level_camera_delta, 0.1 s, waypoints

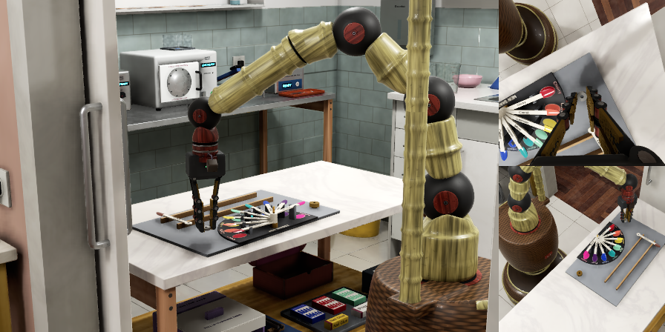R -115 587 1811, -1 100 0, -95 -1 -30, 19. Camera 648, 0 24 97, 100 1 0

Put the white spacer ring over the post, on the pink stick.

R511479506500502499496
